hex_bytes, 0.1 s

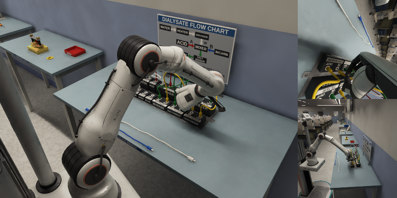R 186 738 1008, 24 56 79, -88 47 -6, 0, tips 25 56 155, 28 73 157, 10 65 88, -14 62 79, -31 59 72. Base. Camera 836, -3 57 82, 100 5 0

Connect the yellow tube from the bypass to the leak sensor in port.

7F77F88027B483D85DFFF800800800800800800800800800800800800800800800800800800
